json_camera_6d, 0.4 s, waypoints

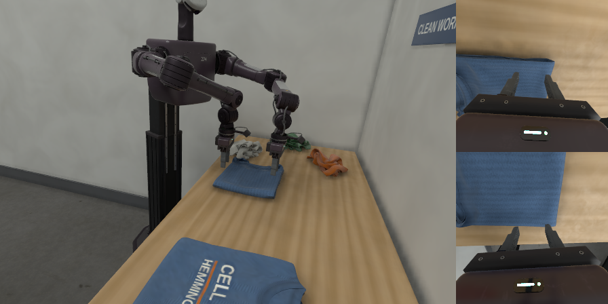R -13 43 1206, -6 93 36, -23 34 -91, 54. L 193 76 1151, -10 96 25, -30 21 -93, 54. Base. Camera 1372, 7 -93 -36
{"right": {"position": [-0.013, 0.043, 1.206], "rotation": [0.971, 0.140, -0.191, -0.228, 0.336, -0.914], "gripper": 0.054}, "left": {"position": [0.193, 0.076, 1.151], "rotation": [0.947, 0.167, -0.273, -0.305, 0.212, -0.929], "gripper": 0.054}, "base": [0.000, 0.000, 0.000]}

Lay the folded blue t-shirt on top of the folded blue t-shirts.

{"right": {"position": [-0.031, 0.093, 1.169], "rotation": [0.948, 0.169, -0.269, -0.311, 0.321, -0.895], "gripper": 0.054}, "left": {"position": [0.173, 0.126, 1.113], "rotation": [0.947, 0.171, -0.272, -0.314, 0.312, -0.897], "gripper": 0.054}, "base": [0.000, 0.000, 0.000]}
